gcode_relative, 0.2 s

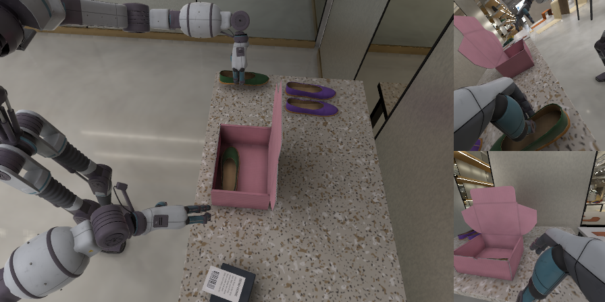R 604 -244 176, 17 57 -81, 99 -11 14, 119, tips 21 -14 152, 30 130 154, 6 130 154. L 719 463 62, 0 1 -100, -18 98 1, 7, tips 21 -41 153, 30 -67 154, 6 -70 154. Base. Camera 774 -646 1107, -5 56 -83, 100 9 0

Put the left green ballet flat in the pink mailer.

T2 G91 G1 X-4.2 Y-22.8 Z38.5 A0.1 B0.2 C3.3 S0.0
